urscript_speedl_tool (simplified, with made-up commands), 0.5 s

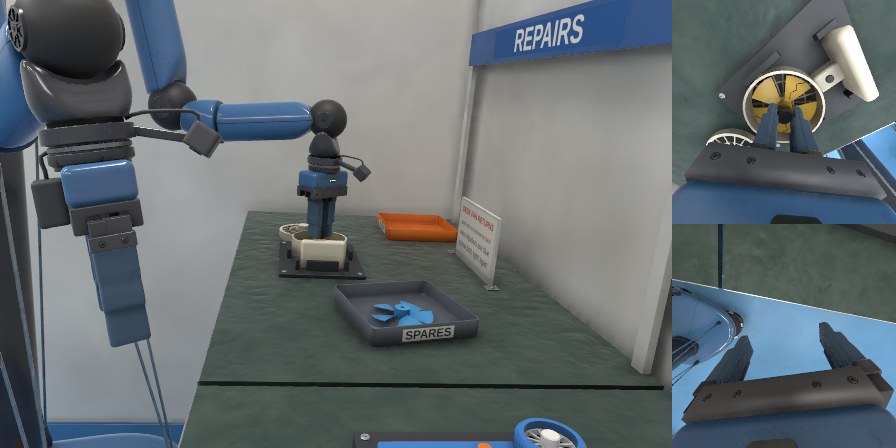R -168 188 425, 17 98 -5, 45 -12 -89, 94. L -15 277 1071, -1 100 0, -69 0 -73, 21. Base. Camera 335, 2 24 97, 100 -7 0

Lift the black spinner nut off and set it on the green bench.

right: speedl(in_tool([0.000, 0.000, 0.000, 0.00, 0.00, 0.00]), a=5)
right: rq_move(0)
left: speedl(in_tool([-0.001, 0.000, 0.000, 0.00, 0.01, -0.45]), a=5)
left: rq_move(157)
set_base([0.000, 0.000, 0.000])
